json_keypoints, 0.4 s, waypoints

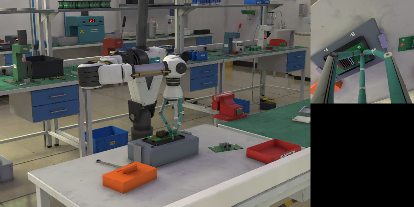R 404 -210 109, 0 0 -100, 91 42 0, 10, tips 0 -11 199, 10 5 200, -10 6 199. Base. Camera 1605 -1598 671, -67 71 -23, 73 68 -1
{"arm": {"points": [404.0, -210.3, 229.4, 390.2, -216.0, 109.4, 417.2, -203.5, 109.4], "thumb": [0.0, -11.3, 199.1], "index": [9.9, 4.8, 199.6], "middle": [-9.9, 5.8, 199.2]}, "base": [0.0, 0.0, 0.000]}

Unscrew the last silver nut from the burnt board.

{"arm": {"points": [403.9, -211.4, 229.2, 386.9, -207.8, 109.2, 420.7, -213.3, 109.2], "thumb": [0.0, -14.0, 199.4], "index": [12.5, 5.8, 199.9], "middle": [-12.4, 7.1, 199.5]}, "base": [0.0, 0.2, 0.000]}
